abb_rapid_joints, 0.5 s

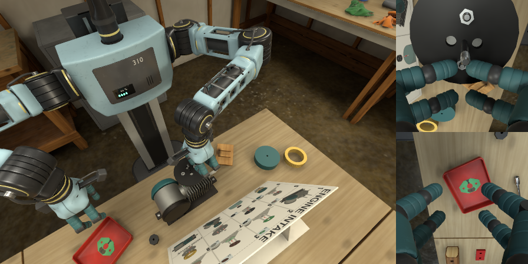R joints 120 67 -109 118 104 -92 49, 411 -266 216, 0 0 -100, 100 0 0, 41, tips 18 -29 131, 19 29 131, -19 28 131, -19 -29 131. L joints 100 25 -95 99 99 -88 77, 445 45 177, 0 0 -100, -100 -7 0, 7, tips 19 11 109, 19 -12 109, -19 -11 109, -19 12 109. Torso joints 653. Base. Camera 706 -87 723, -54 28 -79, 54 84 -7
T_ROB_R: MoveAbsJ [119.5,67.0,-108.7,118.0,103.9,-92.2,49.4], vmax, fine, tool0;
T_ROB_R: g_MoveTo 41.4;
T_ROB_R: Set_thumb [18.3,-28.7,131.2];
T_ROB_R: Set_index [18.6,28.9,131.0];
T_ROB_R: Set_middle [-18.6,28.4,131.0];
T_ROB_R: Set_ring [-18.6,-28.7,130.8];
T_ROB_L: MoveAbsJ [100.2,25.4,-95.0,98.8,99.0,-88.0,76.8], vmax, fine, tool0;
T_ROB_L: g_MoveTo 6.6;
T_ROB_L: Set_thumb [18.5,11.2,109.0];
T_ROB_L: Set_index [18.6,-11.7,109.2];
T_ROB_L: Set_middle [-18.6,-11.3,108.9];
T_ROB_L: Set_ring [-18.6,11.5,109.1];
Set_torso [653.2];
Set_base [0.0,0.0,0.0];

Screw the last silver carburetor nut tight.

T_ROB_R: g_MoveTo 41.8;
T_ROB_R: Set_thumb [18.3,-29.0,131.2];
T_ROB_R: Set_index [18.6,28.7,131.1];
T_ROB_R: Set_middle [-18.6,28.6,130.8];
T_ROB_R: Set_ring [-18.6,-28.8,130.6];
T_ROB_L: MoveAbsJ [99.7,25.2,-94.5,98.2,98.7,-88.4,70.6], vmax, fine, tool0;
T_ROB_L: g_MoveTo 4.7;
T_ROB_L: Set_thumb [18.5,8.6,109.0];
T_ROB_L: Set_index [18.6,-9.2,109.2];
T_ROB_L: Set_middle [-18.6,-8.9,109.0];
T_ROB_L: Set_ring [-18.6,9.1,109.1];
Set_base [0.1,0.0,0.0];
